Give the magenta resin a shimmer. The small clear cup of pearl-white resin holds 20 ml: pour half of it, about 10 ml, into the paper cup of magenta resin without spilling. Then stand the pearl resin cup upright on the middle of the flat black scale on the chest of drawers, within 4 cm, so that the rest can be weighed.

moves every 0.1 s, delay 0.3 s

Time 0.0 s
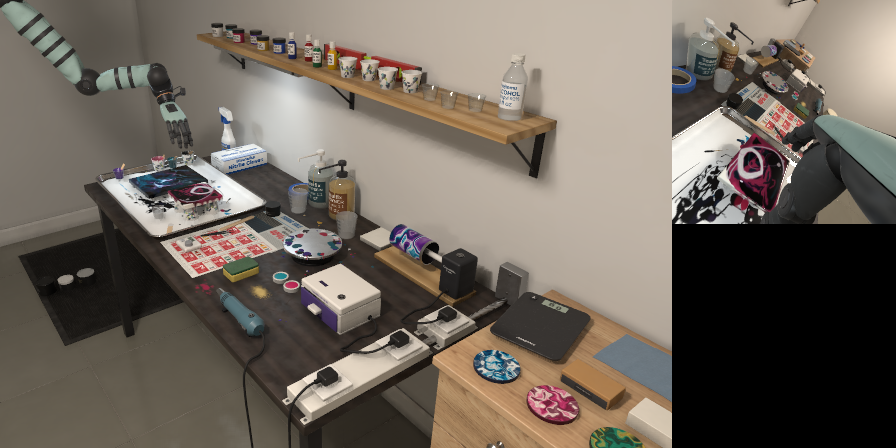C527 R359677754500600500561500421096t515488623i526605624m505606625r484606622l460602603e272631780

hold
B503496500
B509485500
B517472500
B524462499
B527458499
B526459499
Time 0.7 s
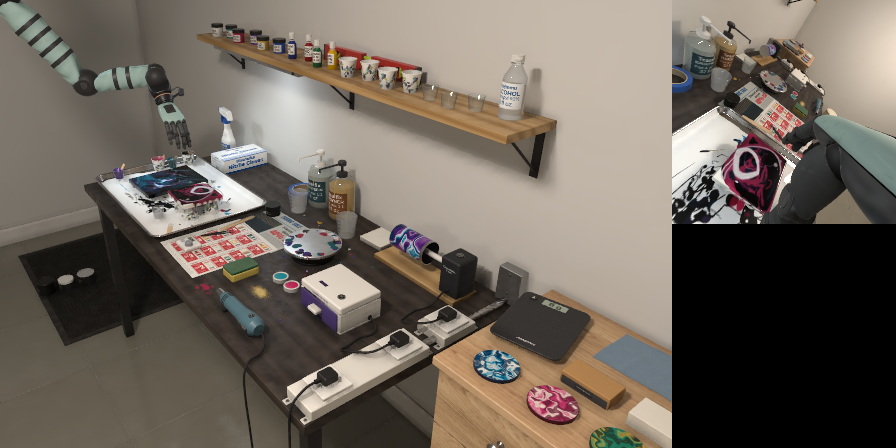C527 R357677750500600500561500421096t515488623i526605624m505606625r484606622l460602603e271631777

B521466500
B513478500
hold
hold
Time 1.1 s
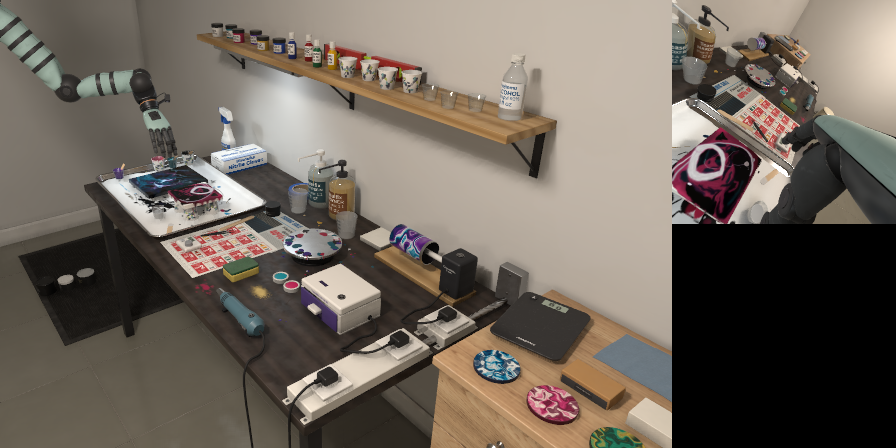C527 R351677731500600500561500420096t515488623i526605624m505606625r484606622l460602603e264631757

hold
hold
hold
hold
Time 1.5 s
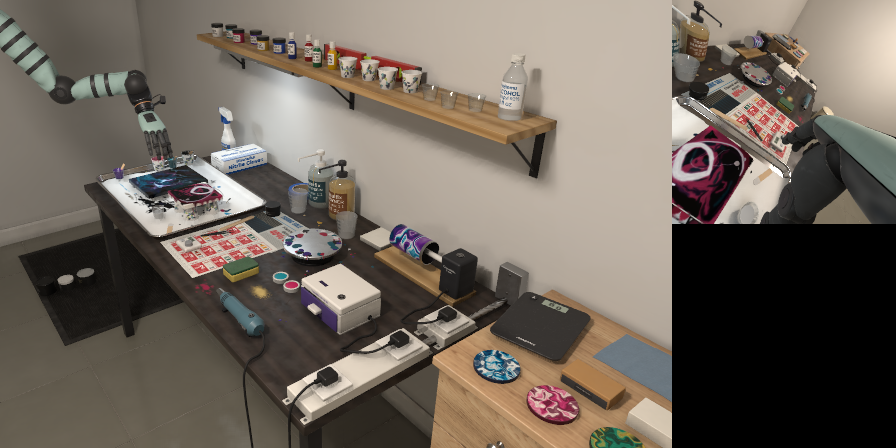C527 R348677725500600500561500420096t515488623i526605624m505606625r484606622l460602603e262631751

R500503500
R500510500e500509500
R500517500e500518500
R499519500e501521500
R500514500e501517500
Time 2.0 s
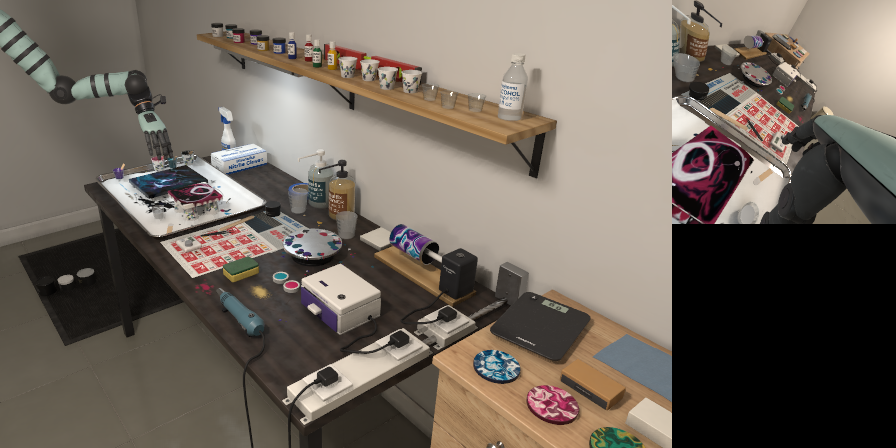C527 R349677725500600500561500421096t515488623i526605624m505606625r484606622l460602603e262631751

R501508500e501509500
hold
R500500500
hold
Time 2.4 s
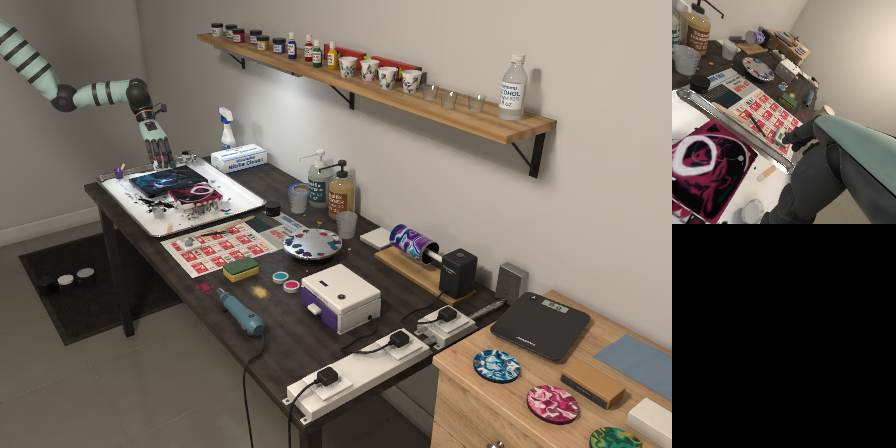C527 R348685725500600500561500420096t515488623i526605624m505606625r484606622l460602603e262639751

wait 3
Rr501487501l501497502
Rr503461494l505476506
Rr505440468l511445493
Rr504450451l512440464
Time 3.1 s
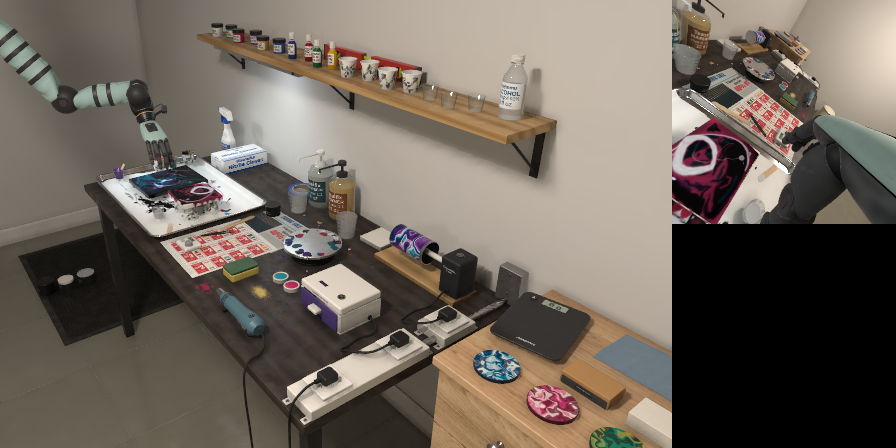C527 R348685725500600500561500420096t515488623i526605624m505606625r484606622l460602603e262640751

Rr501476453l507464452
Rr500495474
Rr500500491l500500489
Rt500501500i500499500m500499500r500500498l500501496
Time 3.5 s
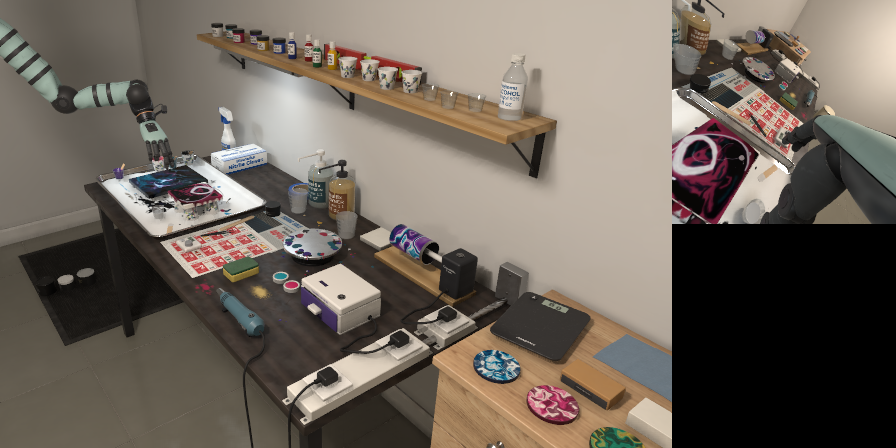C527 R348685725500600500561500420096t515488623i526605624m505606625r489545592l472547596e262640751

R496504497501500499500t500504501i500496501m500496500r500500499
R489510494503500497500t500507501i499493501m500493500
R481518488505500493500t500509501i499491501m500490500
R476523483507500490500t500510500i499490500m500489500
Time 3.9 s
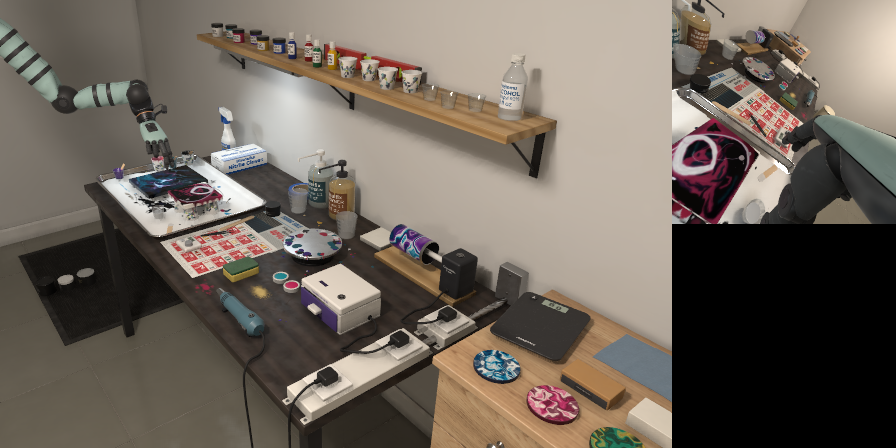C527 R348685725500600500561500420096t515488623i526605625m505606625r489540567l473537562e262640751

R473524482509500489500t500511500i499490500m500489500
R476521485509500488500t500503500i500501500m500499500
R477520487508500489500t500515500i500494500m500492499r500500498l500500498
R477522487508500489500t500503500i500498500m500498500r500499500l500499500
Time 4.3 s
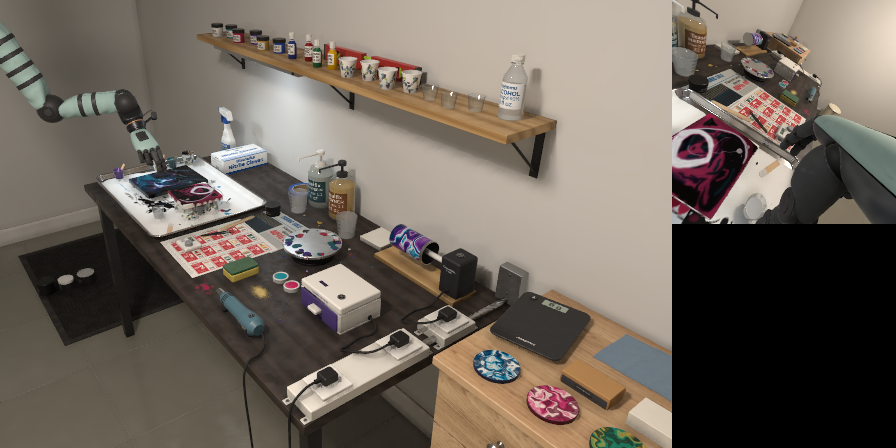C527 R342692721509599507561500421082t515498624i525594626m505595625r489540566l473538560e246648745

R477522486508500489500m500496500r500500501
R479520488507500491500i500499500r500500501l500500501
R484516491505500493500
R491510496503500496500
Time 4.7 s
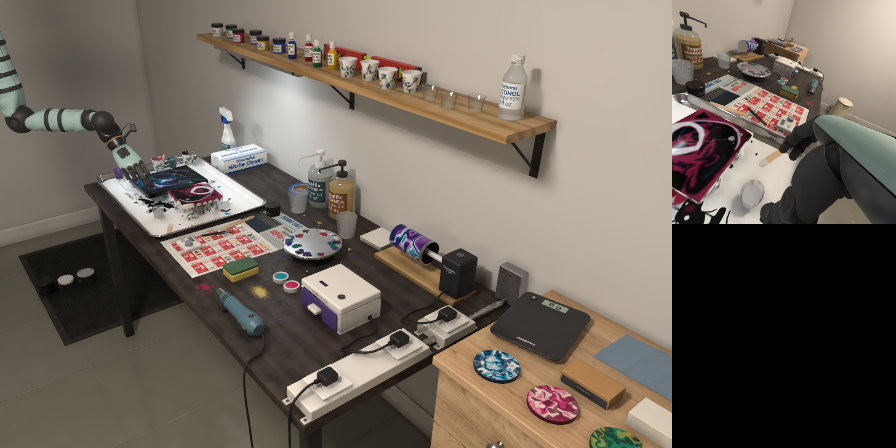C527 R332702715525595519561500421062t515510624i524588626m505587625r489540565l473538559e221655740

hold
R500500499
hold
R501501500t500502500m500499500
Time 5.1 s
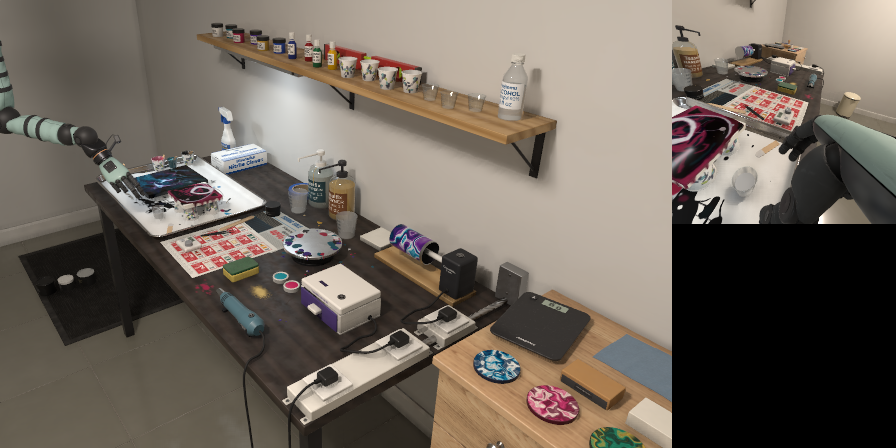C527 R325709711534590526561500421065t515507624i524587626m505587625r489540566l473538560e210655741

R509505502t500503500i500497500m500497500
R519512504t500506500i500499500
R525522506t500501500i500501500m500499500
R525531509500500499500i500499500m500499500
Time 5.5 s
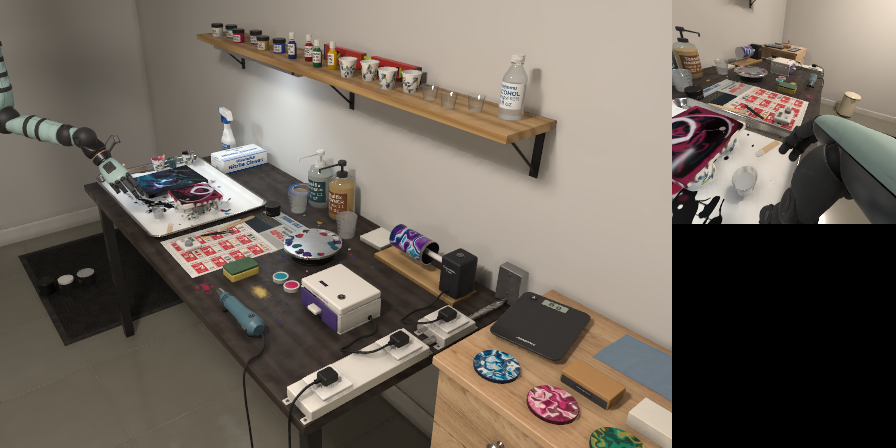C527 R325709711534590526561500421065t515507624i524587626m505587625r489540566l473538560e210655741

R520531509t500499500
R513527508
R509522506
R506516505
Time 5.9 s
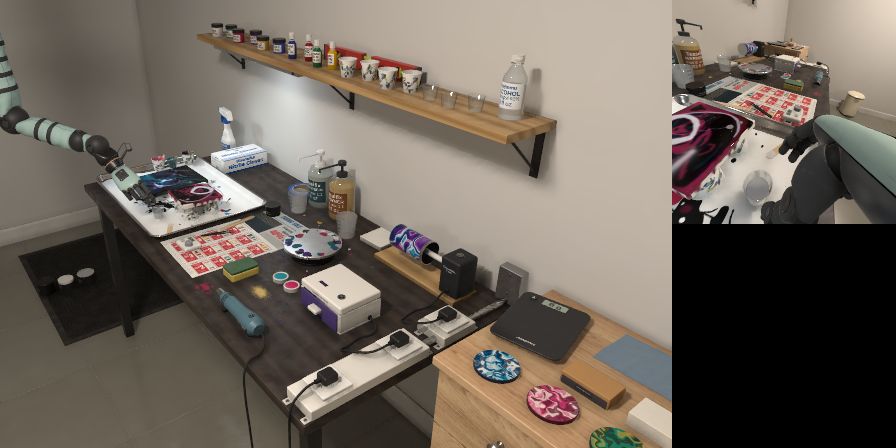C527 R335718714534590527561500421060t515510624i524586626m505585625r489540566l473538560e220655739

R504510503
R502507502
hold
R500501501
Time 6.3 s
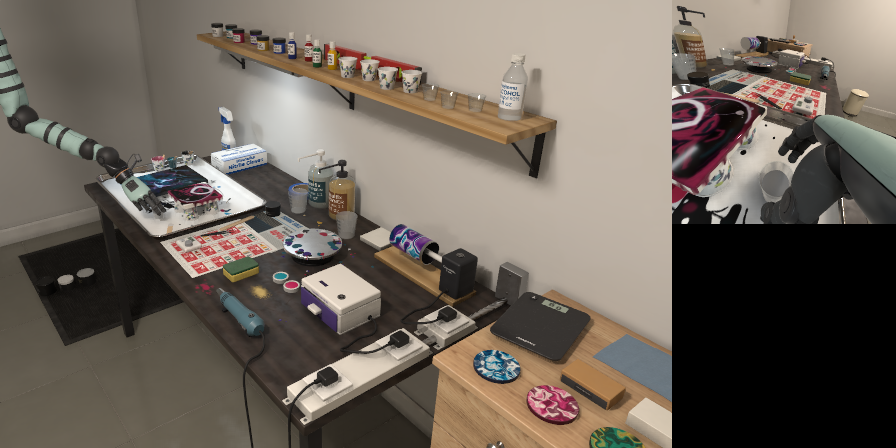C527 R340728717535590526561500421060t515510624i524584626m505584625r489540566l473538560e228654738

hold
hold
Rt500501500m500499500
Rt500505500i500496500m500495500
hold
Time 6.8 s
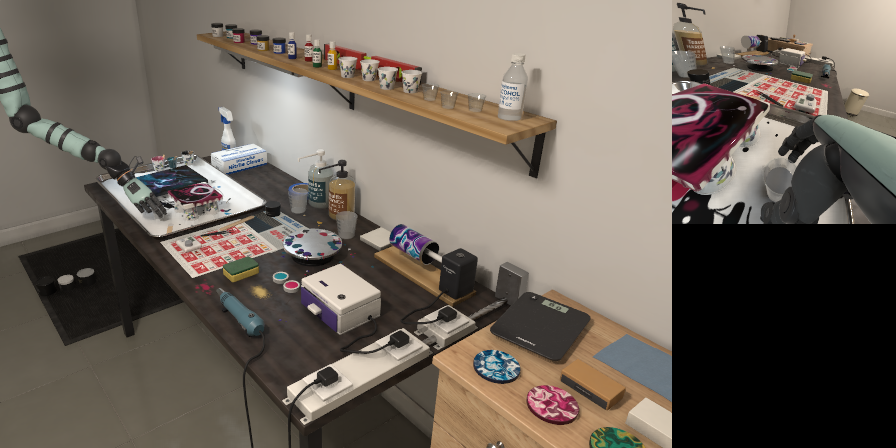C527 R340730717535590526561500421060t515510624i524584626m505584625r489540566l473538560e229653738

Rt500505500i500496500m500495500
Rt500504500i500495500m500495500
Rt500504500i500495500m500495500
Rt500504500i499495500m500495500
Rt500504500i499494500m500495500
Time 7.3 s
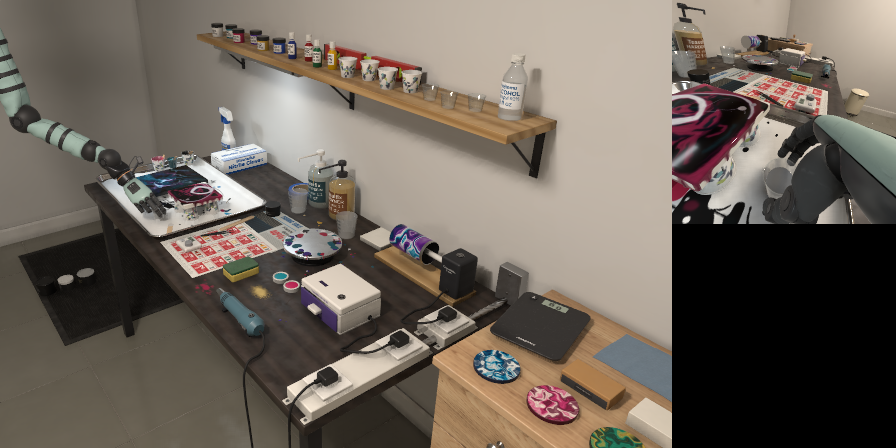C527 R340730717535590526561500421050t515515624i523580626m505578625r489540566l473538560e229653738

Rt500504500i499494500m500495500
Rt500504500i499494500m500495500
Rt500499500i499493500m500499500
Rt500504499i500497499m500499499
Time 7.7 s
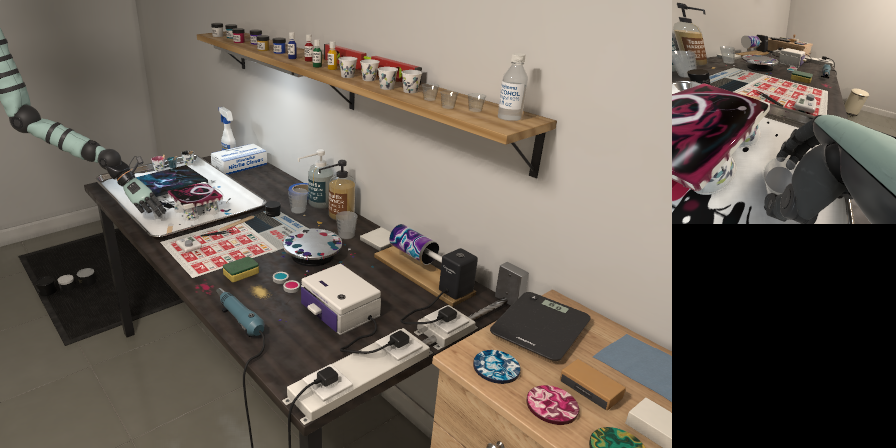C527 R340730717535590526561500421038t515519624i523573626m505572625r489540566l473538560e229653738

Rt500509499i500496499m500497499r500500498l500500498
Rt501515497i500496498m500495498r500500497
R500499500t501512498r500500497l500500497
R500494500t501512498i499493498m500494498r500500497
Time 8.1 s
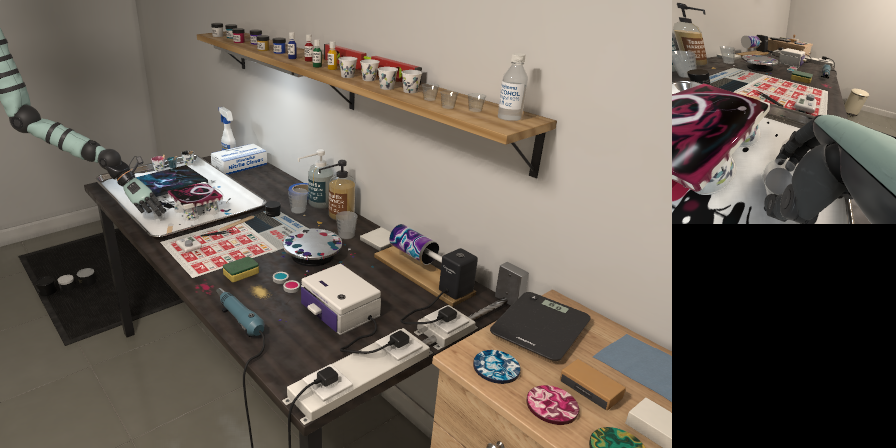C527 R340730717535590526561500421036t515519624i522570626m505570625r489540566l473538559e229653738

R500487500r500500497l500500498
R500478502500498500500r500500497l500500498
R499469504500496500500
R498462510500493500500t502511498r500501497l500500498
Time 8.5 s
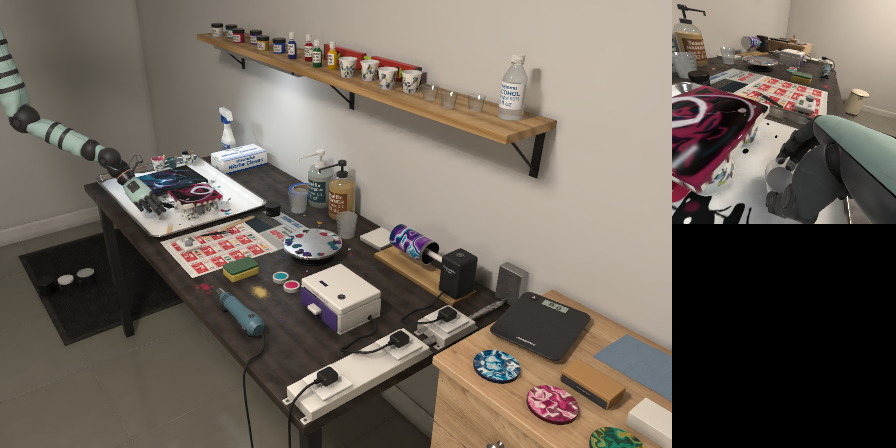C527 R340728717535590526561500421033t515521624i523570625m505570625r489540562l473538556e229654738

R496460519500489500500
R494465529500485500500r500501497l500501498
R491474537500484500500
R490483542500483500500
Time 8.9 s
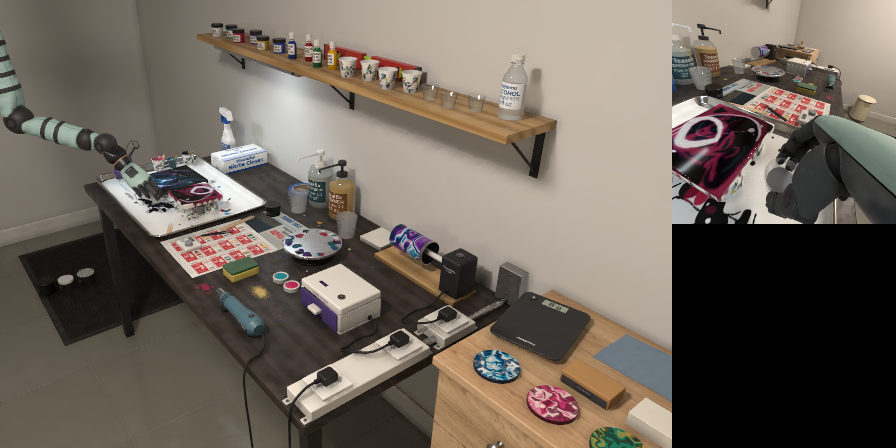C527 R340713721533590529567499426033t515521624i523570625m505569625r488541559l473538554e223654739

R490489543501483500500r500502499l500501498
R491493542501483501500
R491496541500482501500
R491498540500482500500
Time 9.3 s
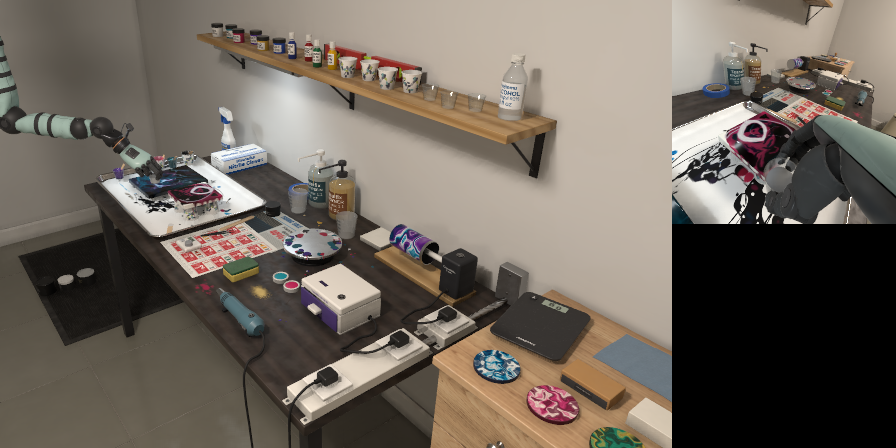C527 R335703738524590535584499445033t515521624i523570625m505569625r488541556l473539552e217655740

R491500541501482500500
R492501541501483500500
R492501540501483500500
R491502540501482500500
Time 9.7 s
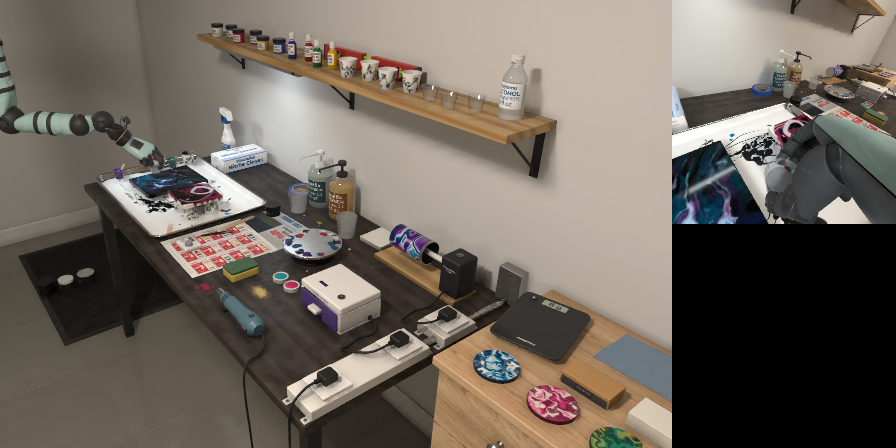C527 R331701757513591540595499469033t515521624i523570625m505569625r488543556l472539551e215655740

R492502540500483500500
R491503541500483501500
R491503543501482501500
R491503544501483500500
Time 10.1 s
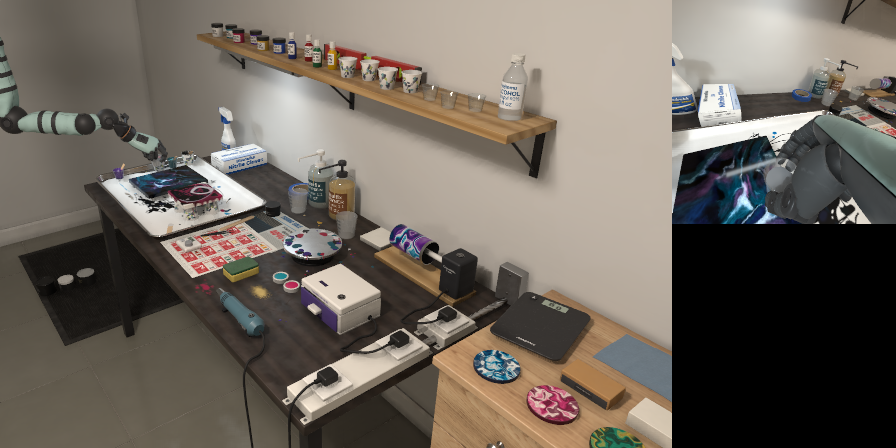C527 R326702775502591542600499496033t515521624i523570625m505569625r488543556l472539551e217655740

R490504546500483500500
R489505547500483500500
R490504547500485500500
R491504541500488500500
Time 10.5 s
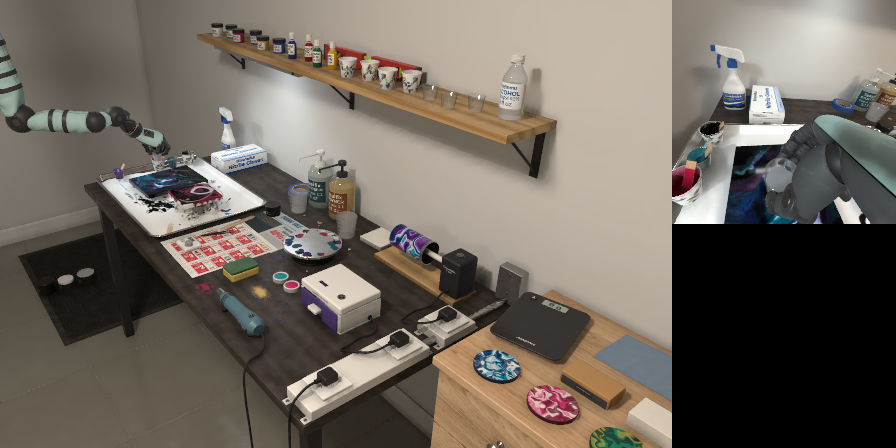C527 R322703794491591541597500522033t515521624i523570625m505569625r488543556l472539551e223654742

R493503532501491500500t500512498l500501500
R495502521501495501500
R496501514500497501500
R499500507500498500500
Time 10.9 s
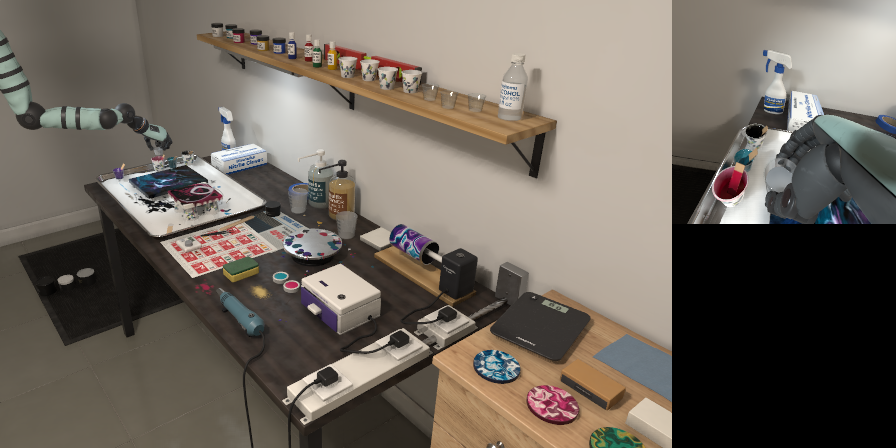C527 R317705814482591538590500543033t515521624i523570625m505569625r488543556l472539551e231653746

hold
hold
R500500500
hold
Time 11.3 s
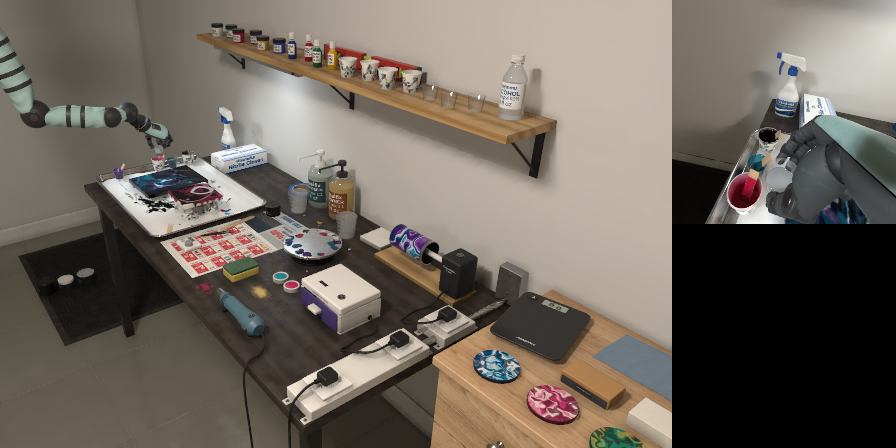C527 R316706819480591537588501547033t515521624i523570625m505569625r488543556l472540551e234652748

R499501502497501498500
R497503504494501496500
R495505507490500494500
R496505509486500492500
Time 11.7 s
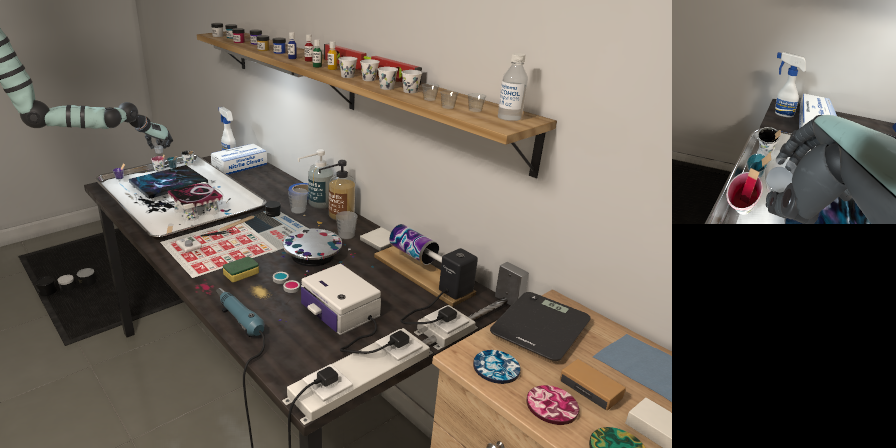C527 R316706819480591537589500546033t515521624i523570625m505569625r488543556l472540551e234652748

R494506511485500492500
R493508510484500491500
R494509508484500491500
R495509507484500491500
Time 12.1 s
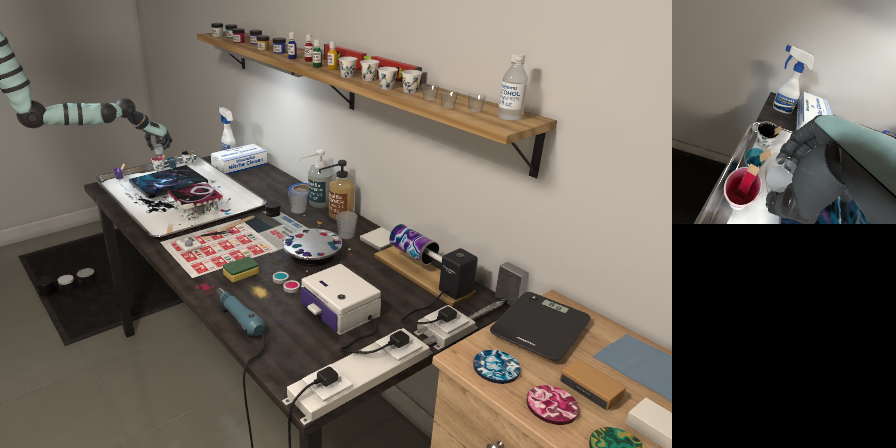C527 R314708822489597521589500546033t514521624i523570625m505569625r488543556l472540551e229653750

R497510505483500491500
R498510504483500491500
R499507503484500491500
R499504503484500492500
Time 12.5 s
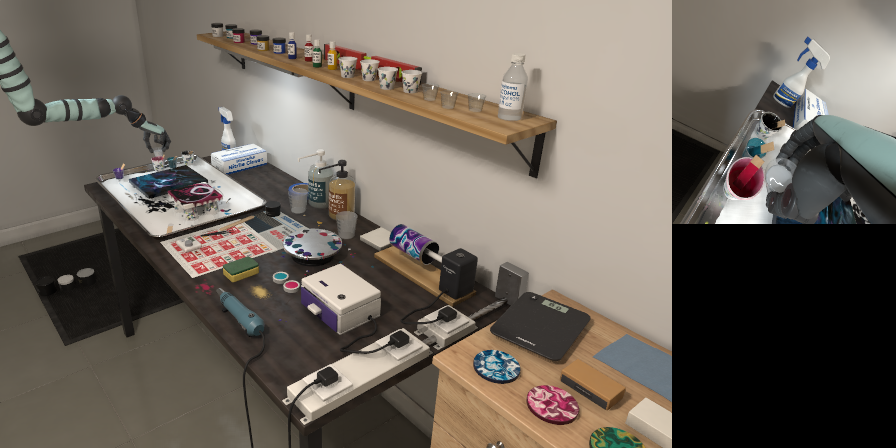C527 R313712824501600500589499546033t514521624i523570625m505569625r488543556l472540551e227652756

R498502503485500493500
R499501504486500493500
R499501503487500493500
R499500503489500494500
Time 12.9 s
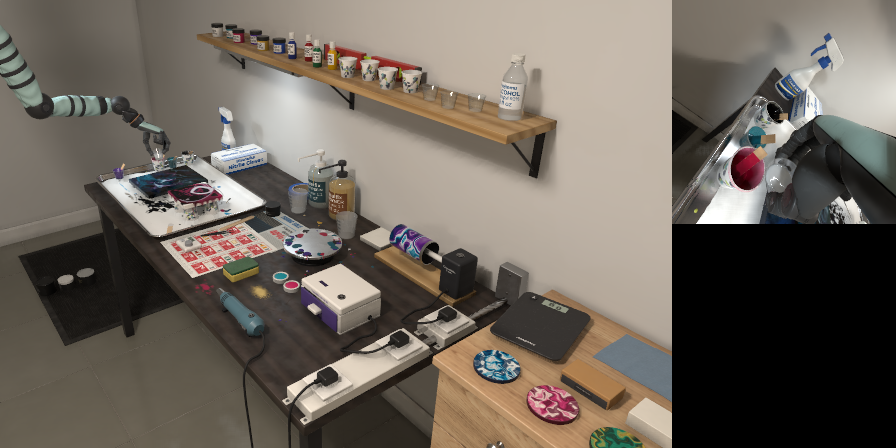C527 R312715824513596476589500546033t514521624i523570625m505569625r488543556l472540551e229650766

R498501502491500495500
R499500502492500495500
R500500502493500496500
R500500501494500497500
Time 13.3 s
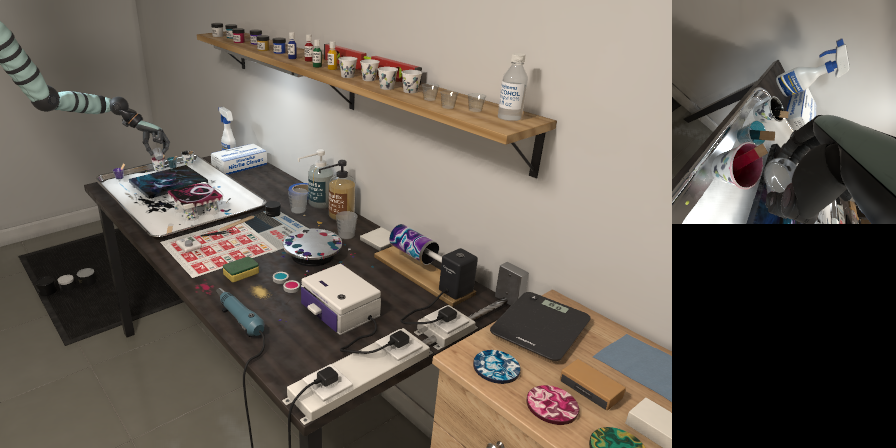C527 R312715825523587457589500547033t514521624i523570625m505569625r488543556l472540551e230646777

R499500501495500498500
R499499501497500499500
hold
R500501500499500500500
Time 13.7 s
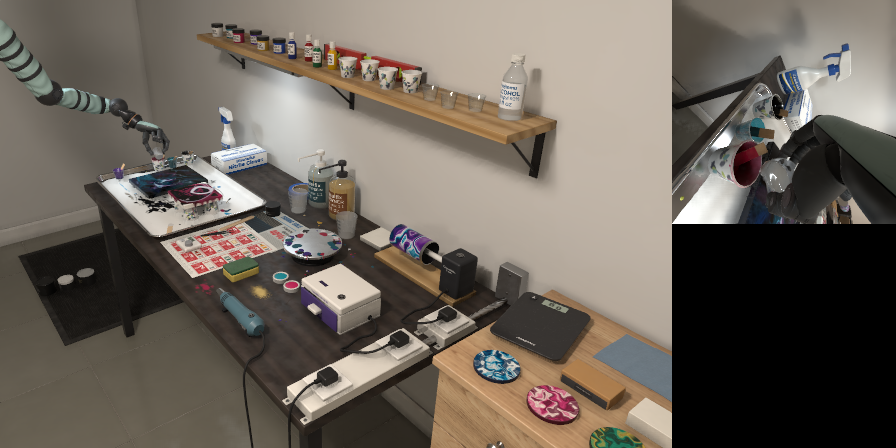C527 R312715825528581449588499547033t514521624i523570625m505569625r488543556l472540551e231642784

hold
hold
hold
hold
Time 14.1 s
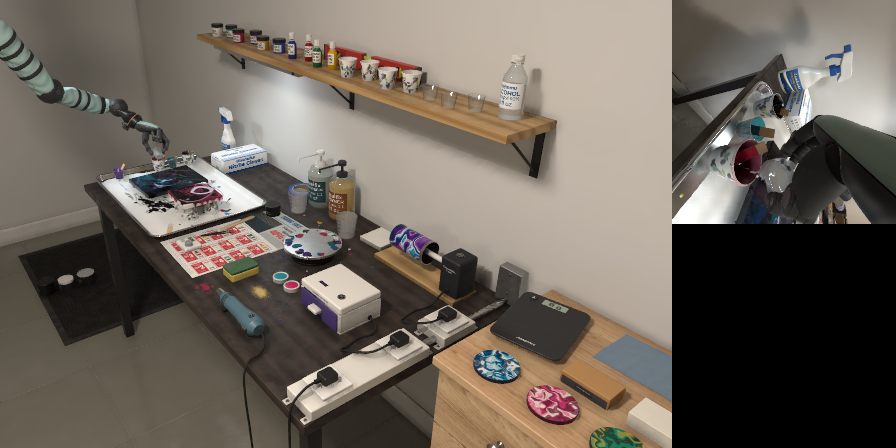C527 R312715825528579446588500547033t514521624i523570625m505569625r488543556l472540551e232641786

hold
hold
hold
R500500500499500499500
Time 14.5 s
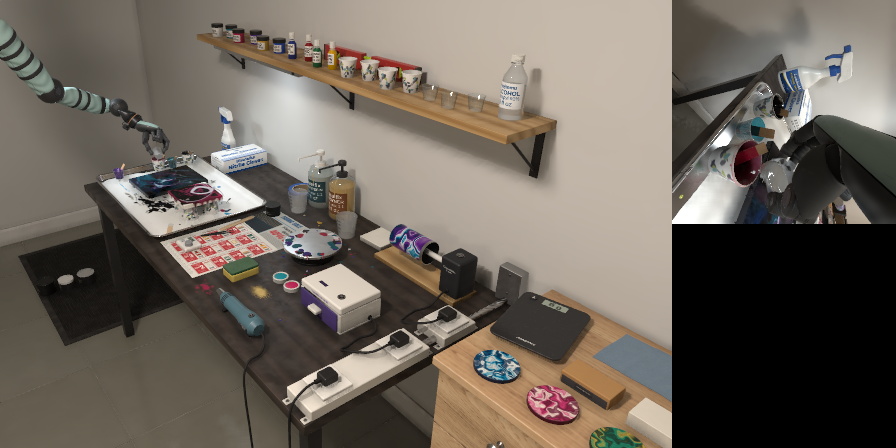C527 R312715825528579446588500547033t514521624i523570625m505569625r488543556l472540551e232641786

hold
hold
hold
hold
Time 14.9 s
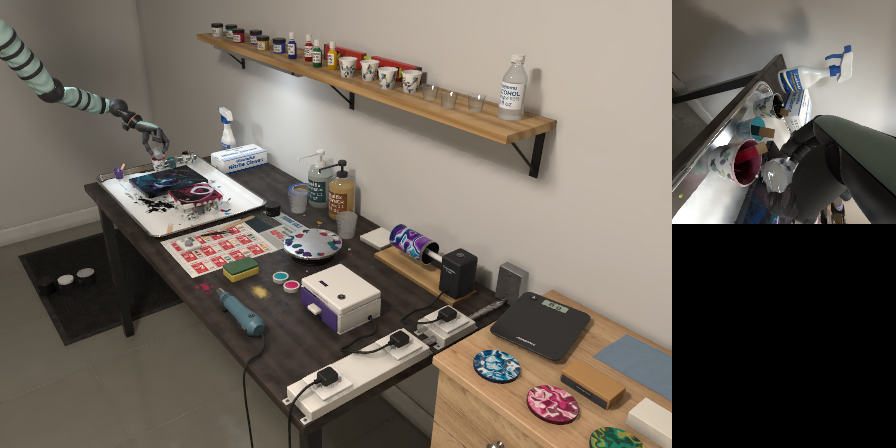C527 R312715825529579445588500547033t514521624i523570625m505569625r488543556l472540551e232640787

hold
hold
hold
hold
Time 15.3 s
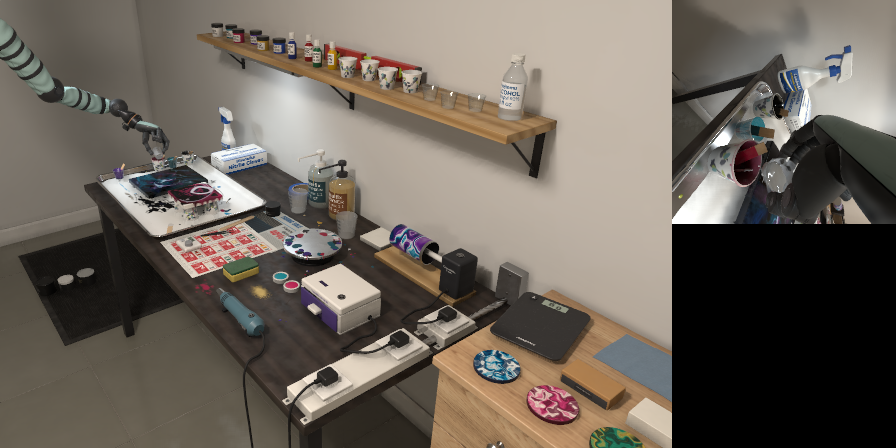C527 R312715825529579445588500547033t514521624i523570625m505569625r488543556l472540551e232640787

hold
hold
hold
hold
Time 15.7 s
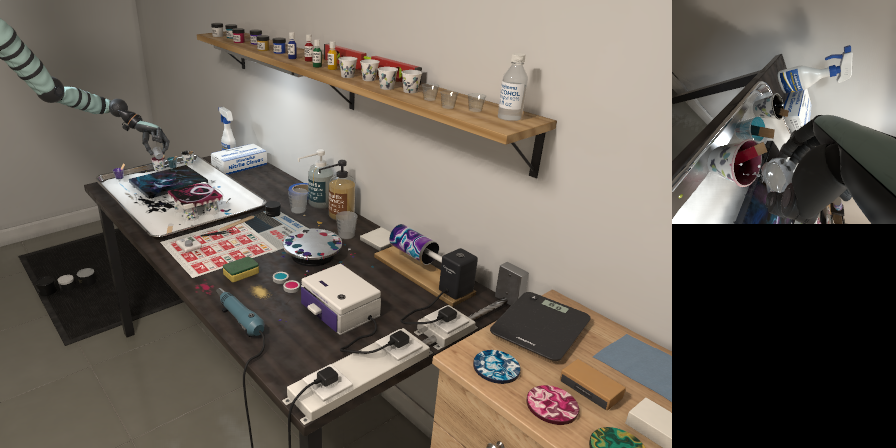C527 R312715825529579445588500547033t514521624i523570625m505569625r488543556l472540551e232640787

R500500500499500500500
hold
R500499501
hold
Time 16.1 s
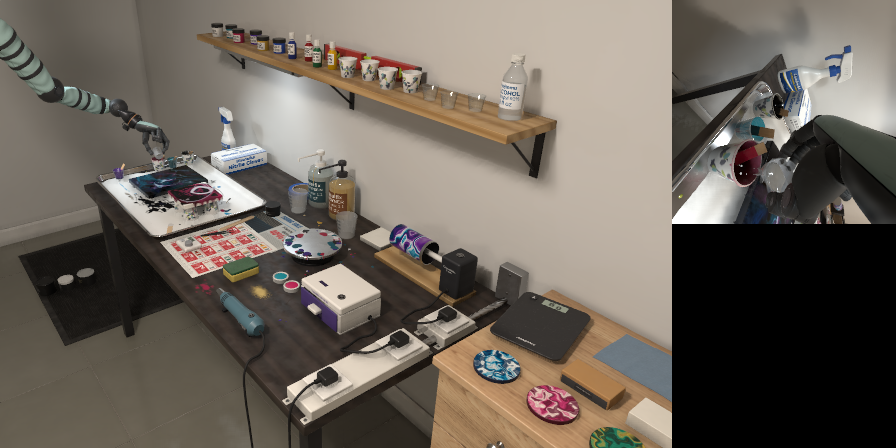C527 R312715825529578445588500547033t514521624i523570625m505569625r488543556l472540551e232640787

hold
hold
hold
hold
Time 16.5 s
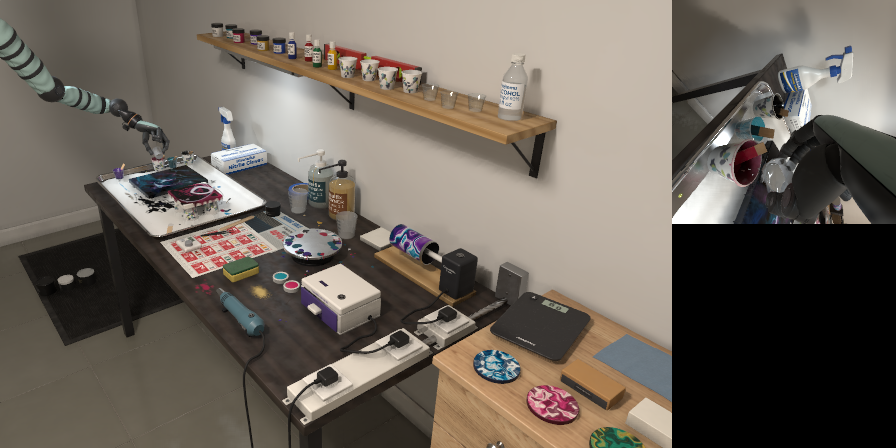C527 R312715825529578445588500547033t514521624i523570625m505569625r488543556l472540551e232640788

R500500499504501502500
R501500498508501504500
R502501496512500506500
R502500496515500507500
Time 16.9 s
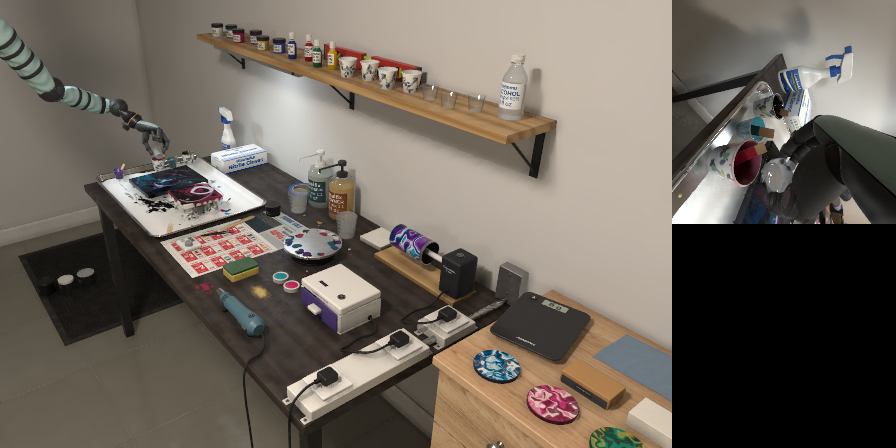C527 R312715825529579445589500546033t514521624i523570625m505569625r488543556l472540551e232640788

R502499495515500508500
R502498497515500508500
R502497497516500508500
R501497497516500508500
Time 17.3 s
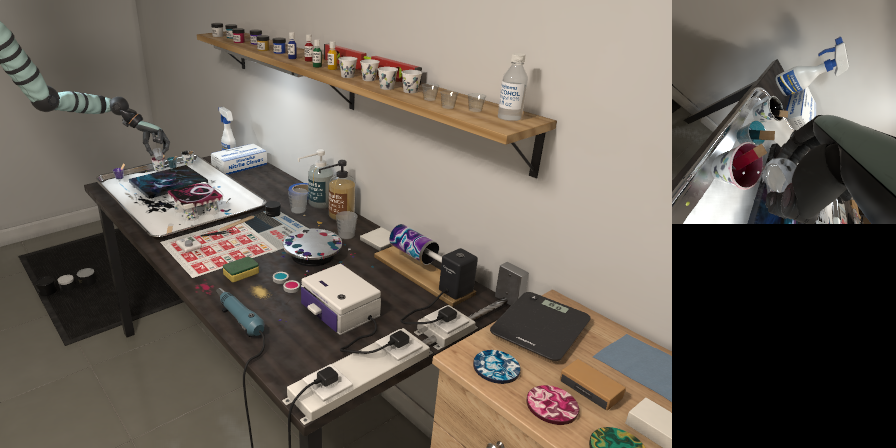C527 R312715824520590462589500546033t514521624i523570625m505569625r488543556l472540551e230646777

R501496497516500508500
R502495498516500508500
R501496498516500508500
R501496499516500508500
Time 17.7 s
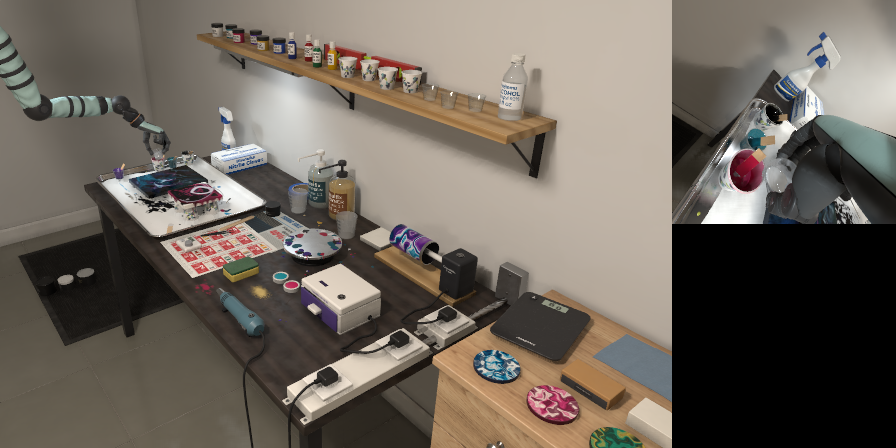C527 R312714824508598484589500546033t514521624i523570625m505569625r488543556l472540551e229650764

R500497499515500508500
R500497500514500507500
R499497500512500507500
R500497500511500506500
